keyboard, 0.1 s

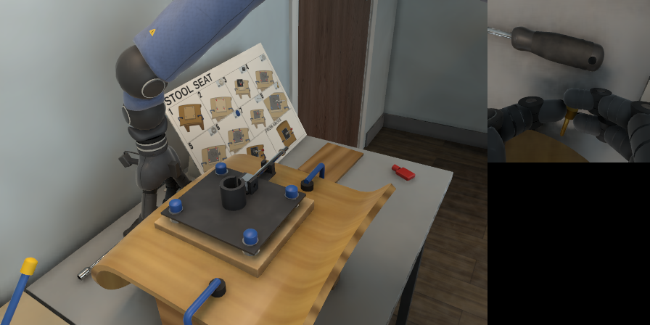R -203 590 709, 1 100 0, 40 -1 92, 1, tips 0 -14 158, 15 4 158, -15 16 161. Base. Camera 625, -4 54 84, 100 7 0

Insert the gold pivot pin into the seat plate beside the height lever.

> a1 r10 e1 x1
